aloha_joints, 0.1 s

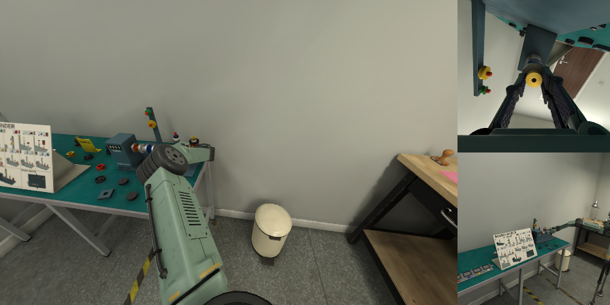R joints -41 105 136 68 138 97 40, 823 442 115, 1 100 -1, -96 0 -29, 28. Torso joints 608. Base. Camera 243 12 554, 80 11 -58, 14 -99 0
[-0.720, 1.839, 2.382, 1.186, 2.404, 1.687, 0.693, 0.24, 0.608, 0.000, 0.000, 0.000]

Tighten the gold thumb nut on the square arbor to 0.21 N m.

[-0.718, 1.835, 2.381, 1.180, 2.401, 1.688, 1.205, 0.22, 0.609, 0.000, 0.000, 0.000]
